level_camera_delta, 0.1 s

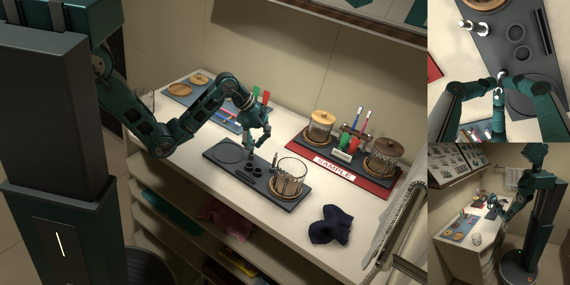R 193 743 913, 18 98 -1, -98 19 9, 10, tips 0 -13 151, 13 8 152, -11 6 152. Base. Camera 821, 5 63 77, 100 -8 0

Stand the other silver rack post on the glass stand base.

R500492500500500500506t500495500i504502500m495503500 B500500500
